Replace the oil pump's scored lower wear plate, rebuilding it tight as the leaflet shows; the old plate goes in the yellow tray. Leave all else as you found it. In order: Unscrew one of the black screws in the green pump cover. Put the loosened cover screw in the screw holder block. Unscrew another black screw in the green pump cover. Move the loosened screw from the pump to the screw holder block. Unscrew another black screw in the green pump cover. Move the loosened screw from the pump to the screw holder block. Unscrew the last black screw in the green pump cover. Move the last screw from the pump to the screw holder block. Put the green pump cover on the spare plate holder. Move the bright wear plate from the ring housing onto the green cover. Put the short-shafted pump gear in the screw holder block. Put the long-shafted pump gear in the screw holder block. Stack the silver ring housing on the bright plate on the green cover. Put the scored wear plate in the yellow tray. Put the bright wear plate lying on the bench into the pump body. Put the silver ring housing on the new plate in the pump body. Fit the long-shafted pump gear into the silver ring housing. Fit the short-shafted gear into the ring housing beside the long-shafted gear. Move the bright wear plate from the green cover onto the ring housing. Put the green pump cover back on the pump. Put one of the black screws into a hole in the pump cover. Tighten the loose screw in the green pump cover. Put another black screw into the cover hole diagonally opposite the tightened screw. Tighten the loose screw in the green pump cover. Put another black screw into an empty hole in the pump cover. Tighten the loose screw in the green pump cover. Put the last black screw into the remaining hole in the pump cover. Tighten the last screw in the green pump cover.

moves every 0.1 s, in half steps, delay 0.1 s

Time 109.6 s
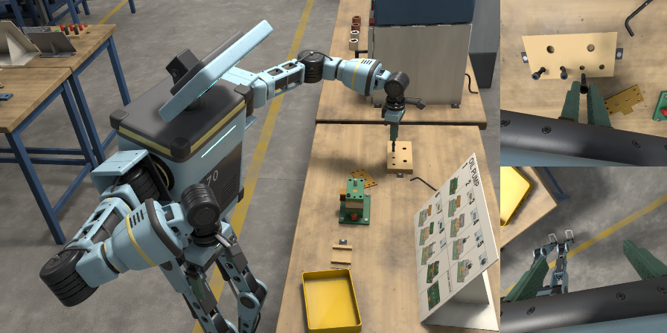C536 R456724451500600501447501415110e385696434 L602776646500600500453500412012e533710676

hold
hold
L500506498
L500512496
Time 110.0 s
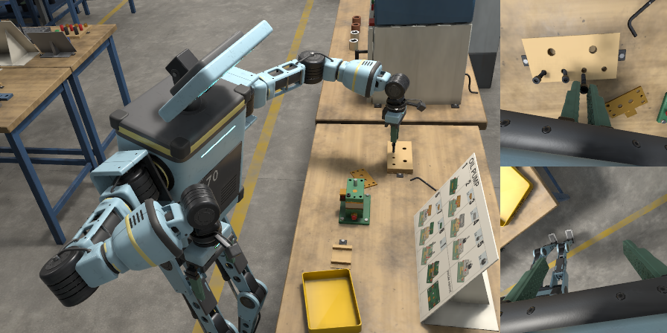C536 R456724451500600501447501415110e385696434 L603777646500600500452500412012e533710676

L500520496500500498500
L500528500
L500532502
L500530500
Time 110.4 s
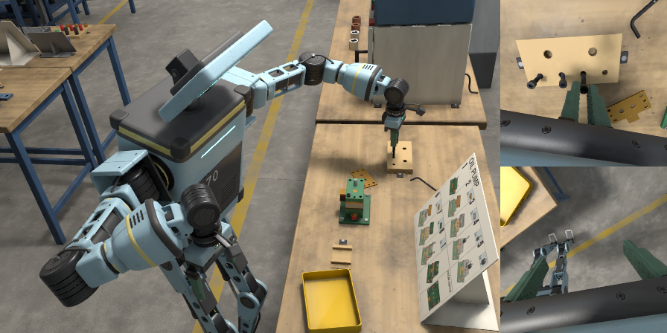C536 R456724451500600501447501415110e385696434 L603782645501600500452500412012e533711675

L502526500
L500520500
L500512500
hold
